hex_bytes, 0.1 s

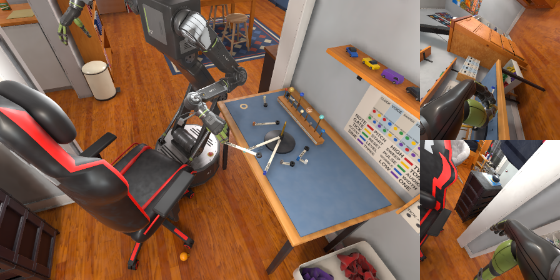R -661 494 1131, 0 100 0, -74 0 -67, 96, tips 15 -12 123, 21 106 124, 4 106 125, -13 107 122, -28 104 102. L 53 779 712, 47 88 1, -50 26 82, 3, tips 17 -41 122, 24 -60 125, 5 -59 124, -10 -43 56, -22 -42 51. Base. Camera 1604, 0 74 67, 100 1 0

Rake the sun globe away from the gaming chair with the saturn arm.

80080080080080080000080080080080080080080080080080080080080080080089A78E7AF8187DA8F3FFF800800800800800800800800800800800800800800800800800800
